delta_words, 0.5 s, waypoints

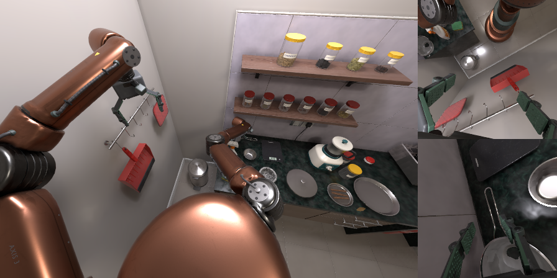R 332 961 789, 45 85 29, -20 40 -89, 62. L -273 416 436, 0 100 0, -82 0 -57, 138. Camera 1076, 0 79 61, 100 0 0

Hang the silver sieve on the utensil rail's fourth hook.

R left 8 down 23 near 8 tipnear 4 ccw 4 tipleft 10 L right 0
